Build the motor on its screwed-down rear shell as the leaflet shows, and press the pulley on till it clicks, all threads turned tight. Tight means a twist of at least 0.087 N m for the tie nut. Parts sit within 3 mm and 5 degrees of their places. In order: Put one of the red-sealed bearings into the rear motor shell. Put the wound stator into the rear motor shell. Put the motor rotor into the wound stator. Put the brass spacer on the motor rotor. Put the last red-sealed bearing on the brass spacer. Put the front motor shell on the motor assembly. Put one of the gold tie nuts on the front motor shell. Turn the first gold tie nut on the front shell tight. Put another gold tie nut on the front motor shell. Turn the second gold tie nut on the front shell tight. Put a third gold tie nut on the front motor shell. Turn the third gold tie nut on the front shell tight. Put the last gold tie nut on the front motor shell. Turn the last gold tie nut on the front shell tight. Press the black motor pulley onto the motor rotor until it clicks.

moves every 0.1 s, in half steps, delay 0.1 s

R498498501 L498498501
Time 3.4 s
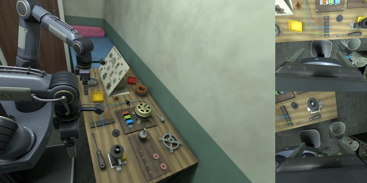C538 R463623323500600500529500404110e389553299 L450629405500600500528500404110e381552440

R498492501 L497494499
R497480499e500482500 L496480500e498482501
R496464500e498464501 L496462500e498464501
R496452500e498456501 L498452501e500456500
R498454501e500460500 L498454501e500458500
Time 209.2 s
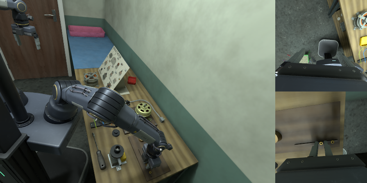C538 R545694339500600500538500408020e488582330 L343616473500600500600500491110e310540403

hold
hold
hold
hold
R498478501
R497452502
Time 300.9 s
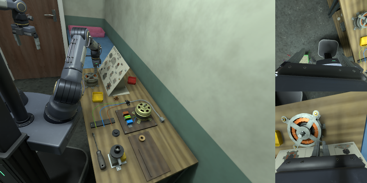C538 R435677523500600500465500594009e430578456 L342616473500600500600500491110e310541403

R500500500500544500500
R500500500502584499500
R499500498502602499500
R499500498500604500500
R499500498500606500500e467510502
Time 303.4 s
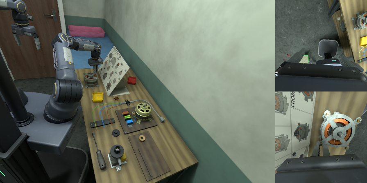C538 R436677523500600500417500444009e402594457 L342616473500600500600500491110e310540403

R496498497501524502500
hold
hold
R495498496500500500510
hold
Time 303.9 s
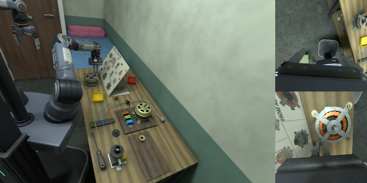C538 R436677524500600500405500469010e402594457 L342616473500600500600500491110e310540403

hold
hold
hold
R503500498
hold
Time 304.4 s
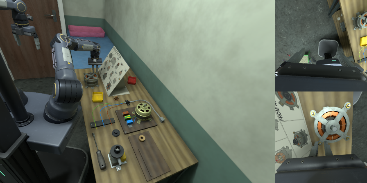C538 R435677523500600500405500469020e401594456 L342616473500600500600500491110e310540403

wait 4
R503498498
hold
R503498498
Re499508503
hold
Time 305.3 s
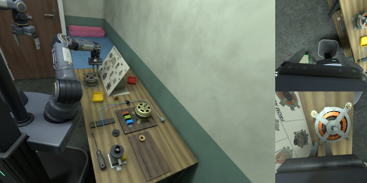C538 R435677523500600500405500469020e402594456 L342616473500600500600500491110e310540403

R501496497
R502480495500496500500
R504462491500488500500
R508462482500466500500
R513474470500442500500
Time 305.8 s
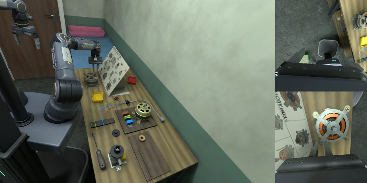C538 R436673523500600500406500465020e401592455 L342616473500600500600500491110e310540403

R516482463499430503500e501468486
R516488463499428503500e504470486
R516496463500428500500
R516498463500428500500
R518498462500428500500
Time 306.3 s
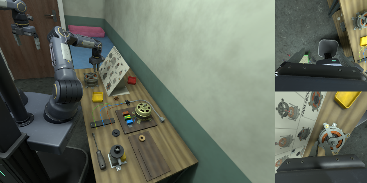C538 R440669514500600500445500417020e402582451 L342616473500600500600500491110e310540403

R518500462500428500500
R516504463500428500500
R514510464500432500500e516478491
R513520470498444501500
R510530476498456501500
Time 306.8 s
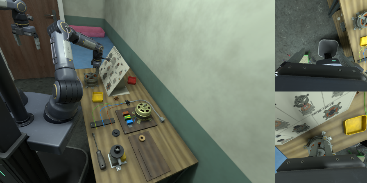C538 R444670504500600500508500400020e406573447 L342616473500600500600500491110e310540403

R508532486500476500500
R503528494
R501516497
hold
hold
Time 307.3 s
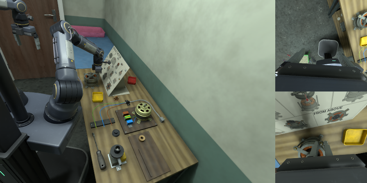C538 R445678501500600500529500404020e409574449 L342616473500600500600500491110e310540403

R501498497500500500480
hold
hold
hold
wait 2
R501500497500506500500
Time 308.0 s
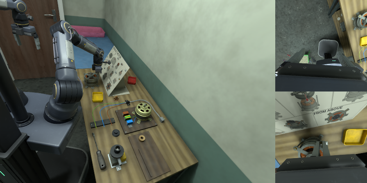C538 R445678501500600500529500404009e409574449 L342616473500600500600500491110e310540403

R501500497500534500500
R501500497500562500500
R501500497500576500500e472524504
R501500497500574500500
R501500497500548500500
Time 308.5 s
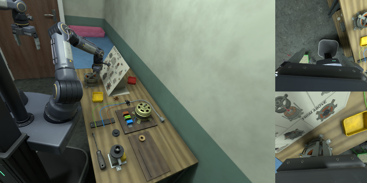C538 R445678501500600500485500401010e406576449 L342616473500600500600500491110e310540403

R501500497500518500500
hold
hold
R501500497500502500510
hold
R501498497
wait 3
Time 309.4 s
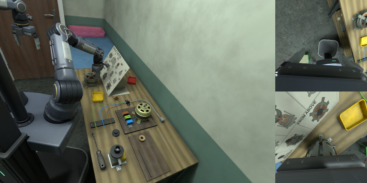C538 R445678501500600500470500404010e404578449 L342616473500600500600500491110e310541403

hold
hold
hold
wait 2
R501478497500500500518
R504456491
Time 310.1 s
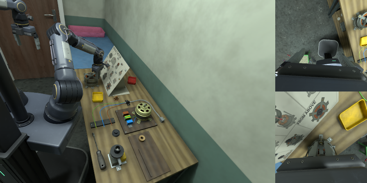C538 R445677501500600500470500405020e404578449 L342616473500600500600500491110e310541403

R512446473500498500500
R521446452500494500500
R532454430500490500500e504450461
R543466412500488500500
R545478404500484500500
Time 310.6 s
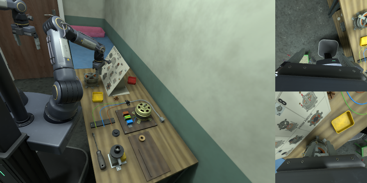C538 R450665491500600500474500403038e404567441 L342616473500600500600500491110e310540403

R544484402500482500500
R546490401499482498500
R546494401499480498500e534462463
R546496398498480501500e541464463
R546498401500482500500
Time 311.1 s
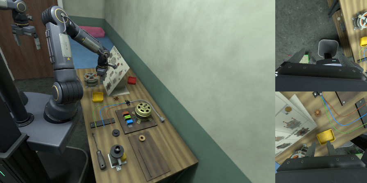C538 R462661465500600501491501400038e413553429 L342616473500600500600500491110e310540403

R547500403499482498500
R546500401499482498500
R546502401500482500500
R547504400500480500500
R547506403499480498500
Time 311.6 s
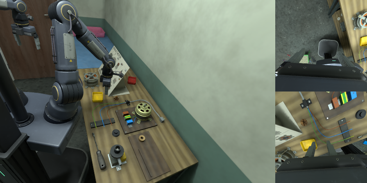C538 R474662438500600501509501400038e429543416 L342616473500600500600500491110e310540403

R547508403499482498500
R546510401497482499500
R547514400497482499500
R547520400499482498500
R544524407499482498500
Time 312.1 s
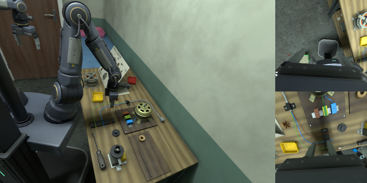C538 R486665412499600500527501404038e447539402 L342616473500600500600500491110e310540403

R533520431499488498500
R521514459499494498500
R513512474497496499500e530506467
R512512477
R514510476499498498500
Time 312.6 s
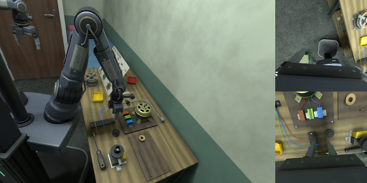C538 R493670396499600500537500407038e462540389 L342616473500600500600500491110e310540403

R511512475501496497500
R508514477500496500500
R510518476500496500500
R511530475
R510540474500498500500e556532542
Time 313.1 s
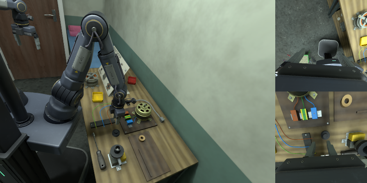C538 R497674390500600500540500409038e467543392 L342616473500600500600500491110e310540403

R510546474e562538534
R508546482502498499500e559536511
R502544492e552532494
R498528497
hold
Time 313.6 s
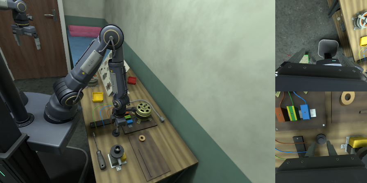C538 R499686385500600500542500409038e483552398 L342616473500600500600500491110e310540403

hold
R499498498
hold
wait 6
R497500499
R496500500
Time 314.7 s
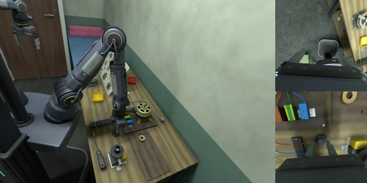C538 R499687385500600500542500409038e484553397 L342616473500600500600500491110e310540403

hold
R499498498
hold
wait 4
R497514499
R496528497
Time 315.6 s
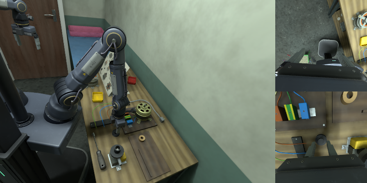C538 R499687385500600500542500409038e484553397 L342616473500600500600500491110e310540403

R499532498
R499530498
R497516499
hold
hold
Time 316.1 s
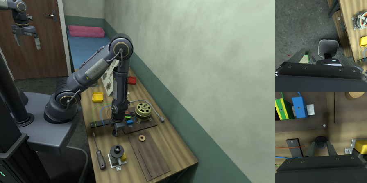C538 R498695385500600500542500409038e492558393 L343616473500600500600500491110e310540403

hold
R499500498500500500462
hold
hold
hold
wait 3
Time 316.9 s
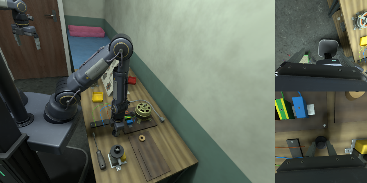C538 R498695385500600500542500409030e492559393 L342616473500600500600500491110e310540403

hold
hold
hold
R499474498
R499448498
R498430501
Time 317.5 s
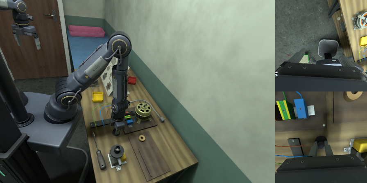C538 R499691385500600500542500409023e490557395 L343616473500600500600500491110e310540403

R497420502e412440490
R492426507e415446458
R487442514498500501500e427458440
R481452524e441472414
R480458530e453484396
